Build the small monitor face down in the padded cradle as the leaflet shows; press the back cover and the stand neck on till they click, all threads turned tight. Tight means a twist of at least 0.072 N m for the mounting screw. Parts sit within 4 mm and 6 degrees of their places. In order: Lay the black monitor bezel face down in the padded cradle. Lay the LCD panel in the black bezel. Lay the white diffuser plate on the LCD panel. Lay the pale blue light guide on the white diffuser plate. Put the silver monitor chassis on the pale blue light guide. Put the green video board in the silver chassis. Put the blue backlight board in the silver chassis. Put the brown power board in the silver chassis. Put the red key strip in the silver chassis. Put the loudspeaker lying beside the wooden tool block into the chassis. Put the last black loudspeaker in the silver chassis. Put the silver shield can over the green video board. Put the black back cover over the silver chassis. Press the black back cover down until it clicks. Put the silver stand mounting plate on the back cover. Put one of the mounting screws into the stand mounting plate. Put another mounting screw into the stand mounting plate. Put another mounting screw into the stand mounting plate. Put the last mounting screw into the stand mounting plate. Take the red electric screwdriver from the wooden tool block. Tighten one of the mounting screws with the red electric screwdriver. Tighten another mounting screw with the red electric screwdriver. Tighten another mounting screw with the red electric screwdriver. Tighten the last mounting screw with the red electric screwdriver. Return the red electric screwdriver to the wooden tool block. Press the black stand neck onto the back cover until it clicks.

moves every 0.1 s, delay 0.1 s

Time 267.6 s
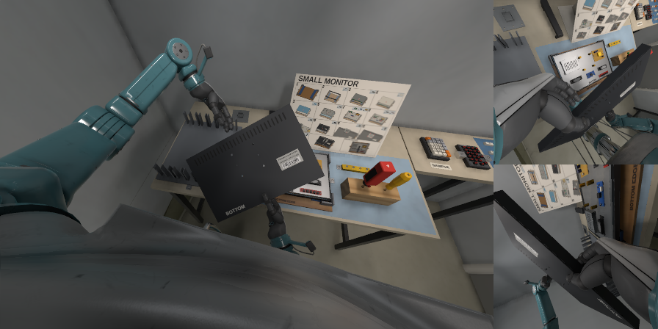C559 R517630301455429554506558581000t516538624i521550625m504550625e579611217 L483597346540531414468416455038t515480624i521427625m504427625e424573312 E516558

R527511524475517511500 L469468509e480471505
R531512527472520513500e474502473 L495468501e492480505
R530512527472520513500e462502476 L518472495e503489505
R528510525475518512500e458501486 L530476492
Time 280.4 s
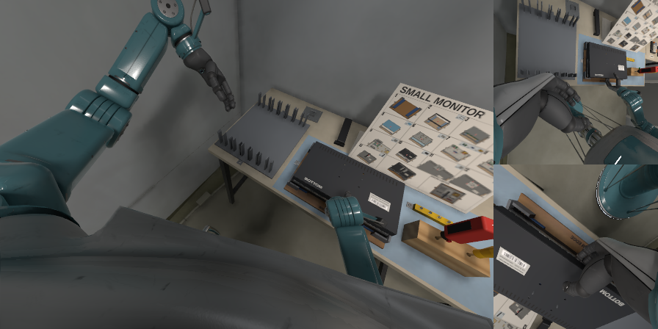C559 R588648304562538569474592472038t515521624i520578625m504571625e568612211 L489575342540531414468416455038t515480624i521427625m504427625e425566315 E516558

R498503497494503505500e478501508
R497503496496502503500i500495500
R497504495m500503500
R497505495499500501500m500503500
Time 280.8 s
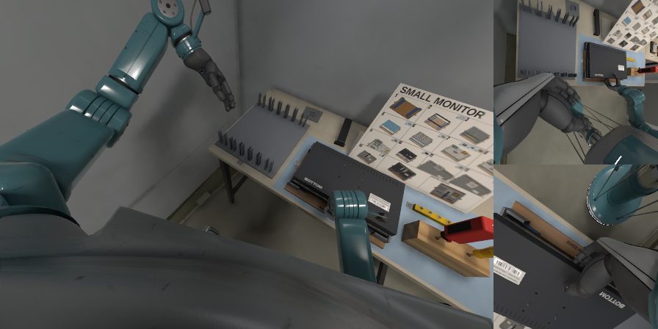C559 R587650303561548563466588465037t515521624i521573626m504573625e561613214 L489575342540531414468416455038t515480624i521427625m504427625e425566315 E516558

R497505495i500498499
R497505496
R496504496i500499499m500501500
R496502494m500498500
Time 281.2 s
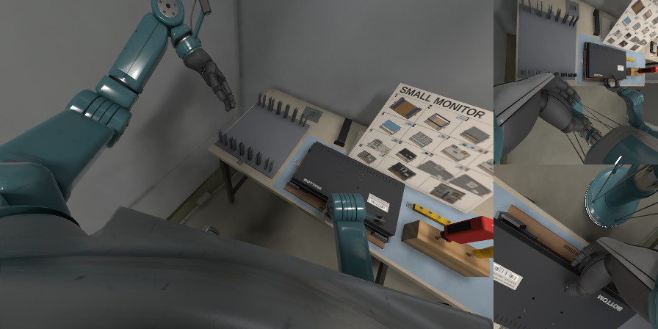C559 R586652301560550563465587465037t515521624i521571625m504575625e560613212 L489575342540531414468416455038t515480624i521427625m504427625e425566315 E516558

R497498494i500501500m500497500
R499496495i500502500
R502496498
R504497502
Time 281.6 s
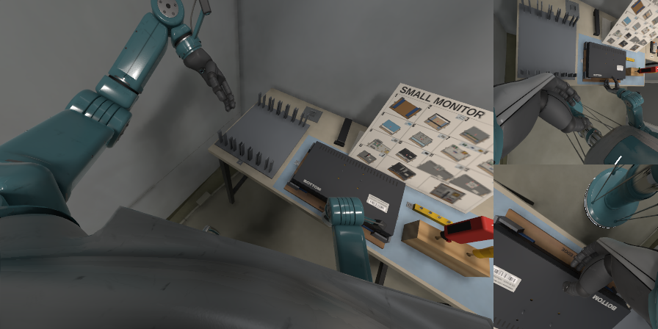C559 R584652298560549563465587465035t515521624i521571625m504573625e559613210 L489575342540531414468416455038t515480624i521427625m504427625e425566315 E516558

R505498505
R504500505
R502500504
hold
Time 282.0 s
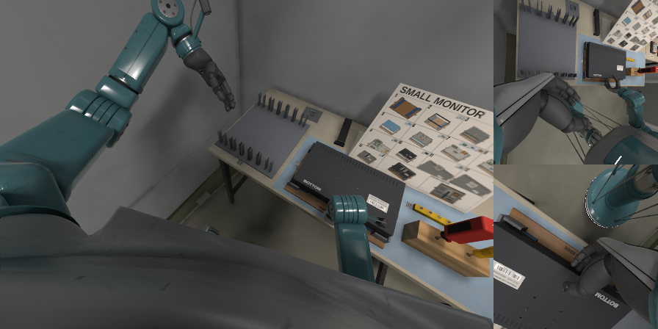C559 R586651300560549563465587465036t515521624i521572625m504572625e560613212 L489575342540531414468416455038t515480624i521427625m504427625e425566315 E516558

hold
hold
R499499499
R498498496
R497498495
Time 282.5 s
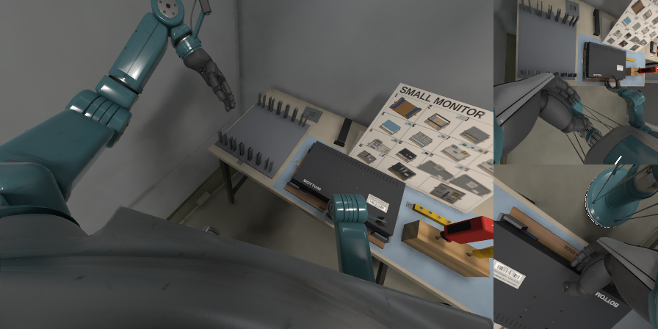C559 R586651300560549563465587465036t515521624i521572625m504573625e560613212 L489575342540531414468416455038t515480624i521427625m504427625e425566315 E516558

R496498495
hold
hold
hold
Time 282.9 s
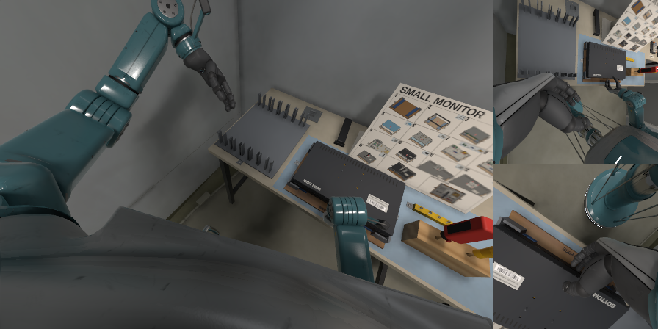C559 R585650298560549563465587465036t515521624i521572625m504572625e559613210 L489575342540531414468416455038t515480624i521427625m504427625e425566315 E516558

hold
hold
hold
R500501500
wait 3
R499491500498500501500t500493500i500507500m500507500
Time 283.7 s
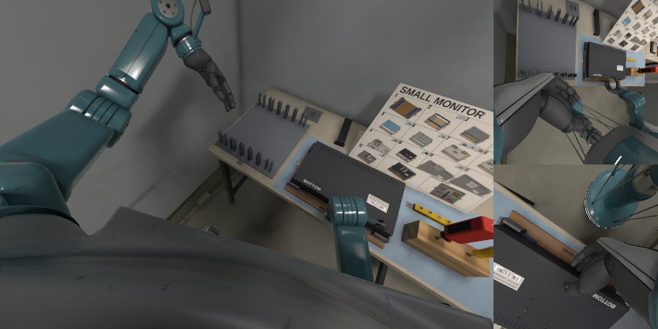C559 R585650298560549563465587465036t515521624i521572625m504572625e559613210 L489575342540531414468416455038t515480624i521427625m504427625e425566315 E516558

R497482498498500500500t500488500i500512500m500512500
R492479490503499491500t500483500i500517500m500517500
R487481481509497479500t500482500i500518500m500518500
R485484475513495470500t500483501i500515501m500516500e515492455
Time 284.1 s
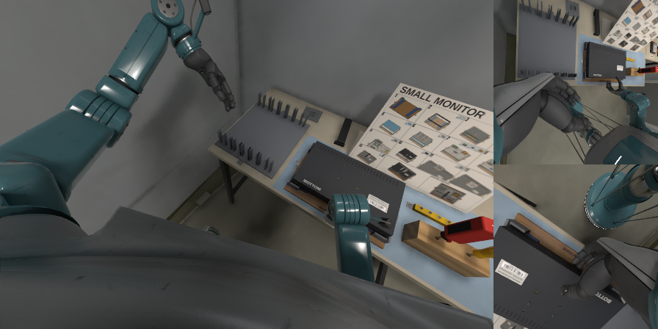C559 R583644296562547563469588465057t515511624i521583625m504583625e557612209 L489575342540531414468416455038t515480624i521427625m504427625e425566315 E516558

R486486473516493466500t500489500i500510500e527490457
R489488475517490465500e524489462
R492488479516488464500e519489471
R496487484514486464500e524491482
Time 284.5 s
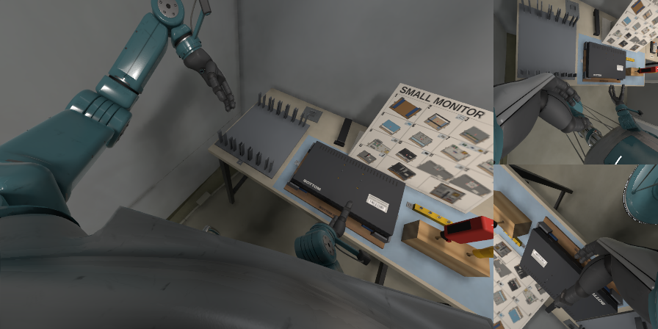C559 R578636286566502575516597484089t515495625i521599625m504599625e564609192 L489575342540531414468416455038t515480624i521427625m504427625e425566315 E516558

R501488488513484464500e529492491
R507489493511483464500e534493498
R512488498508482464500e539492503
R515488503505481465500e543490506
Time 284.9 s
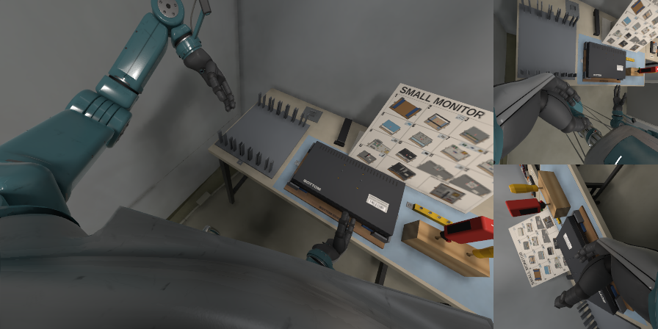C559 R577630282537458583563577510090t515494624i521599625m504599625e576605187 L489575342540531414468416455038t515480624i521427625m504427625e425566315 E516558

R518489507503480465500e546487509
R521490511500480465500e548482511
R522491514497480466500
R523493517494479467500
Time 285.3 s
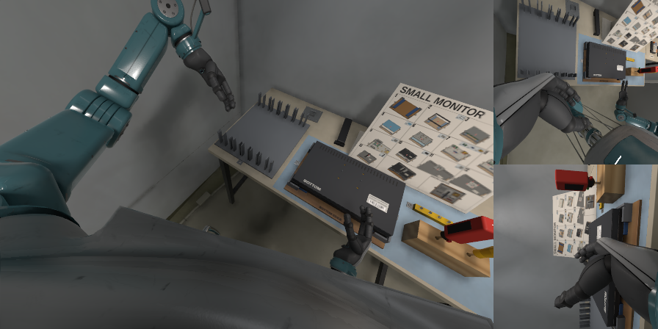C559 R582624284487447584586536536090t515494624i521599625m504599625e595600190 L489575342540531414468416455038t515480624i521427625m504427625e425566315 E516558

R523494519491479467500
R522496521489480467500
R520498523487481467500
R519500524485482468500
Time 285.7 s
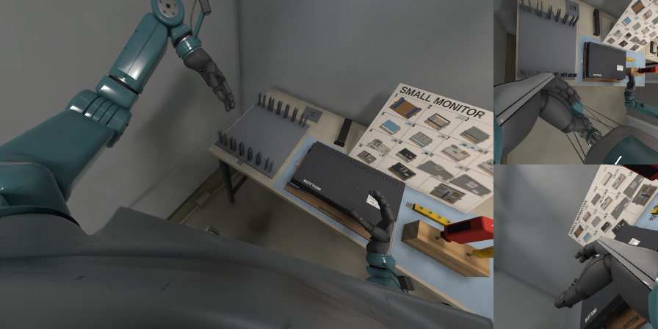C559 R590623292442474578580501560090t515494624i521599625m504599625e614587196 L489575342540531414468416455038t515480624i521427625m504427625e425566315 E516558

R517502524483483468500
R514505525481484468500
R512507526479486468500
R510510526478489467500
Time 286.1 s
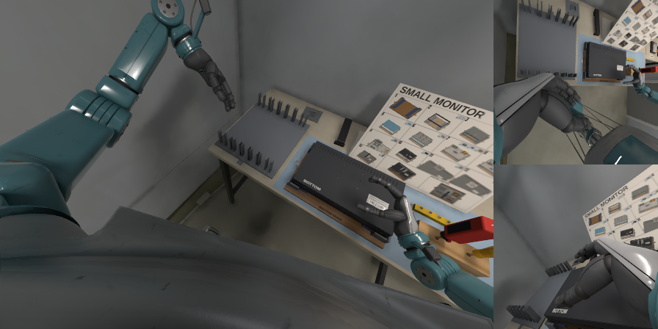C559 R596626302424524560558484580090t515494624i521599625m504599625e627572203 L489575342540531414468416455038t515480624i521427625m504427625e425566315 E516558

R507512526478490467500
R506515526478492467500
R506517526478495466500e503496534
R503519526479498465500e495511535
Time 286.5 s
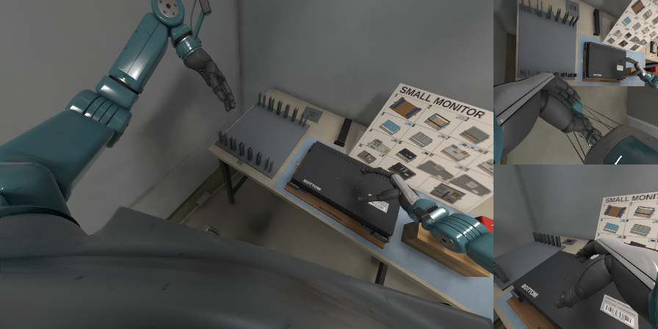C559 R600633312440572534538489592090t515494624i521599625m504599625e632564214 L489575342540531414468416455038t515480624i521427625m504427625e425566315 E516558

R500521525479500465500
R500521525481502466500
R499522522484502470500
R499519514490501481500
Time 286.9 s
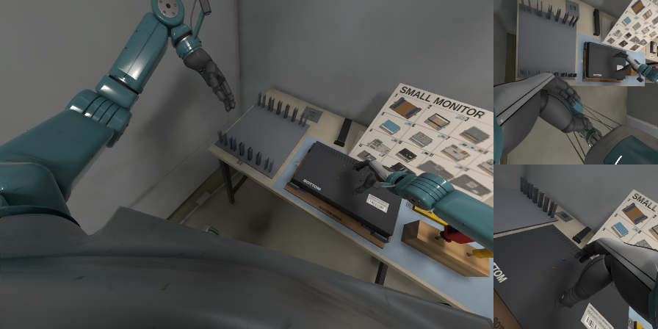C559 R602643321483598508534499594090t515494624i521599625m504599625e627571230 L489575342540531414468416455038t515480624i521427625m504427625e425566315 E516558

R500516505
R500513500
R499512499
R500509500
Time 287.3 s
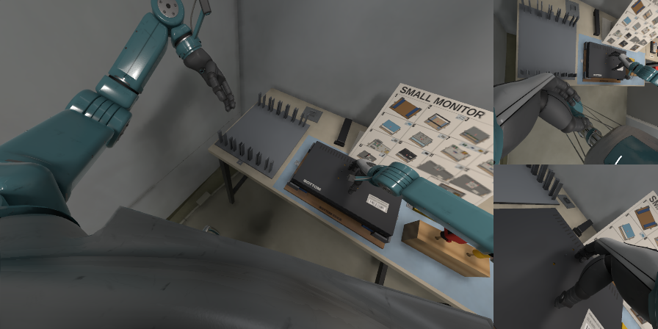C559 R602650324499600499534501594090t515494624i521599625m504599625e622576238 L489575342540531414468416455038t515480624i521427625m504427625e425566315 E516558

R500509499
R500510498
R500512498m500503501
R500513498
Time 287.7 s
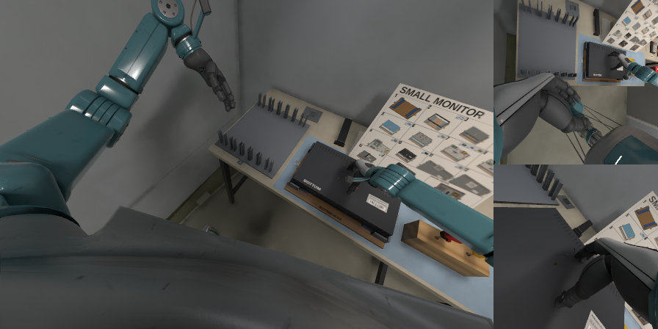C559 R603651325500600501534499594089t515494624i521599625m504597624e622577238 L489575342540531414468417455038t515480624i521427625m504427625e426566316 E516558

R500514497m500504501
Rm500505502
Rt501502501
Rm500506502
Rm501507502
hold
Rt501502500m501508501
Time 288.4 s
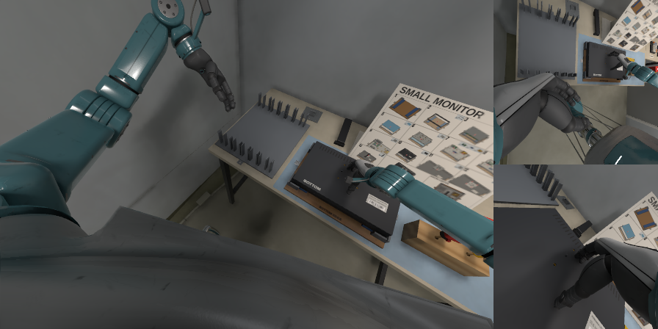C559 R603651326501600502534498594089t515493624i521599625m504597625e621578239 L489575342540531414468417455038t515480624i521427625m504427625e426566316 E516558

R499513497t501502500m500509501
R499511497
R500507498m500509501
R500500498t501502501
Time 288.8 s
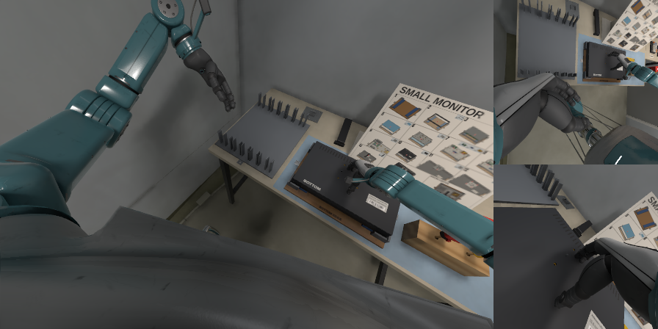C559 R603651325501600502535498594089t515495624i521599625m504598625e621578239 L489575342540531414468417455038t515480624i521427625m504427625e426566316 E516558

R500494499m500509501
R500491500t500499500
R500490500m500497499e504492502
Rm500493499
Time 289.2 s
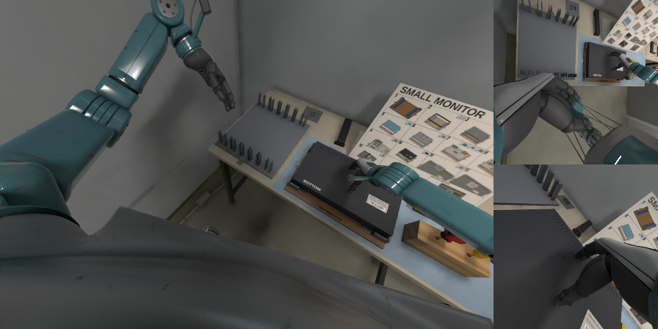C559 R602648324500600499535501594092t516495625i521599625m504607626e622576238 L489575342540531414468416455038t515480624i521427625m504427625e425566315 E516558

R500498500
hold
hold
R500486500501499500500 L492504502505500502500t500503500i500496500m500496500e489496498
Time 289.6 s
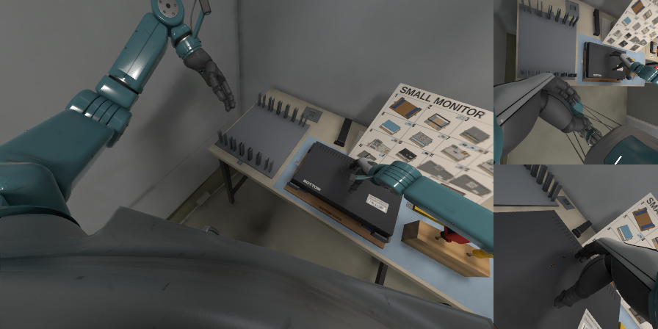C559 R602647324499600499534501594090t515494625i521599625m504600625e623575238 L489575342540531414468416455038t515480624i521427625m504427625e425566315 E516558

R498473499501497500500 L482509505511499505500t500505500i500495500m500495500e476491496
R487468493502493499500 L468515509520498508500e460487490
R473472484504489499500 L456521512528497511500e452490482
R459483476505485499500 L449525514532497513500e450494474
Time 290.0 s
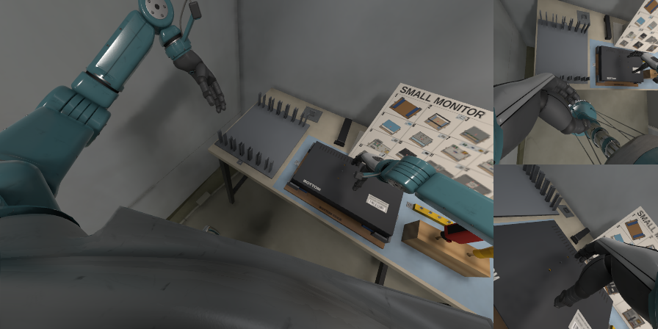C559 R599637322500600502528498596090t515494625i521599625m504600625e626571236 L479580345538552423476425438047t515484624i521422625m504422625e416563313 E516558

R449495470506483500500 L448527513533497513500
R444500468506482500500 L448528513534497513500
R443501468506482500500 L448529513534497514500
R447501470505484500500 L447529513534496514500
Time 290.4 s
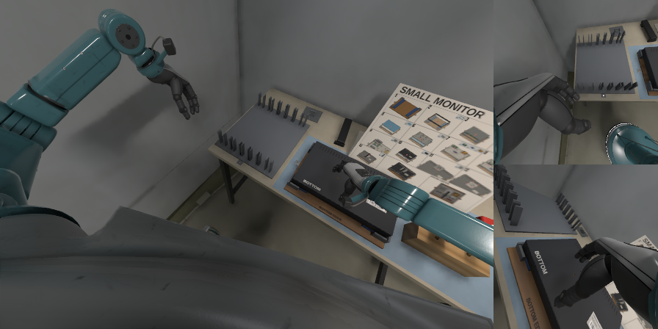C559 R578634310500599511504489599090t515494625i521599625m504600625e627572229 L457593353527587460491460409048t515485624i521422625m504422625e395561300 E516558

R453501473505486500500 L448529513533496514500
R466500480504489500500 L450529512533497514500
R479500488502493500500 L454528511531497513500
R491501495 L465522508524498509500
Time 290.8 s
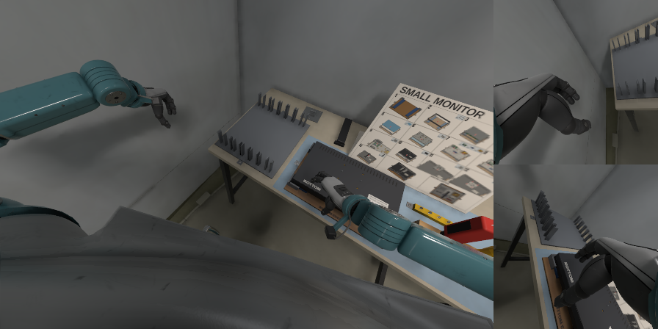C559 R561634301498598517485483597090t515494625i521599625m504600625e625577227 L434606360508599506499506400048t515485624i521422625m504422625e379553283 E516558

R497501498500499500500 L477515505516499506500
L488508503508500503500
hold
hold
